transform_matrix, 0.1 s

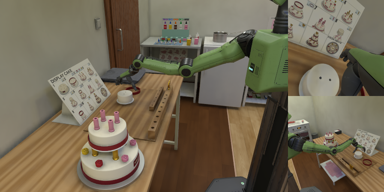R 690 -468 103, 0 -1 -100, 76 -65 1, 96, tips 14 -31 112, 21 126 110, 5 123 113, -14 112 113. Base. Camera 667 836 676, -6 -90 -44, -100 8 -3
matrix: 0.650 0.760 -0.002 0.690 0.760 -0.650 -0.010 -0.468 -0.009 0.005 -1.000 0.103; gripper: 0.096; thumb: 0.014 -0.031 0.112; index: 0.021 0.126 0.110; middle: 0.005 0.123 0.113; ring: -0.014 0.112 0.113
base: 0.000 0.000 0.000

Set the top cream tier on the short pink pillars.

matrix: 0.651 0.759 -0.003 0.690 0.759 -0.651 -0.012 -0.468 -0.011 0.006 -1.000 0.103; thumb: 0.016 -0.036 0.108; index: 0.021 0.130 0.107; middle: 0.004 0.130 0.108; ring: -0.012 0.129 0.105
